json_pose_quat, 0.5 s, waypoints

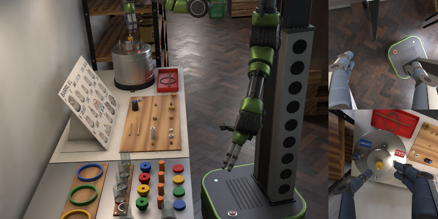R 510 -473 309, 1 1 -100, -17 99 1, 48, tips 0 -33 145, 12 32 147, -12 32 147. L 240 339 12, 21 -27 -94, -52 -84 12, 126, tips 0 75 145, 12 -74 147, -12 -74 147. Base. Camera 670 1498 868, -14 -87 -47, -98 19 -6
{"right": {"position": [0.510, -0.473, 0.309], "rotation": [0.003, -0.085, 0.996, 0.003], "gripper": 0.048, "thumb": [0.000, -0.033, 0.145], "index": [0.012, 0.032, 0.147], "middle": [-0.012, 0.032, 0.147]}, "left": {"position": [0.240, 0.339, 0.012], "rotation": [0.103, 0.950, -0.261, 0.140], "gripper": 0.126, "thumb": [0.000, 0.075, 0.145], "index": [0.012, -0.074, 0.147], "middle": [-0.012, -0.074, 0.147]}, "base": [0.000, 0.000, 0.000]}

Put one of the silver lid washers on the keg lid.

{"right": {"position": [0.510, -0.472, 0.310], "rotation": [0.002, -0.081, 0.997, 0.002], "gripper": 0.071, "thumb": [0.000, -0.050, 0.149], "index": [0.012, 0.049, 0.151], "middle": [-0.012, 0.049, 0.150]}, "left": {"position": [0.240, 0.340, 0.012], "rotation": [0.099, 0.949, -0.265, 0.139]}}
